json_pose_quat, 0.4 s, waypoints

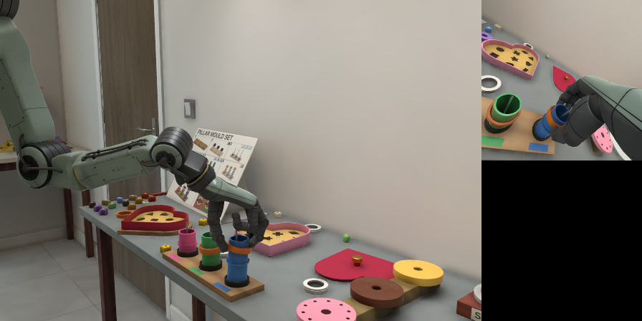R 337 -522 912, 6 -5 -100, 84 -53 8, 44, tips 19 25 148, 31 88 150, 8 87 148, -13 50 73. Base. Camera -401 -1114 1262, 77 61 -17, 62 -79 -1
{"arm": {"position": [0.337, -0.522, 0.912], "rotation": [0.039, 0.875, 0.483, 0.014], "gripper": 0.044, "thumb": [0.019, 0.025, 0.148], "index": [0.031, 0.088, 0.150], "middle": [0.008, 0.087, 0.148], "ring": [-0.013, 0.050, 0.073]}, "base": [0.000, 0.000, 0.000]}

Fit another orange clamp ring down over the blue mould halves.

{"arm": {"position": [0.334, -0.519, 0.882], "rotation": [0.024, 0.876, 0.482, 0.013], "gripper": 0.029, "thumb": [0.020, 0.042, 0.145], "index": [0.030, 0.077, 0.148], "middle": [0.008, 0.078, 0.148], "ring": [-0.013, 0.051, 0.071]}}
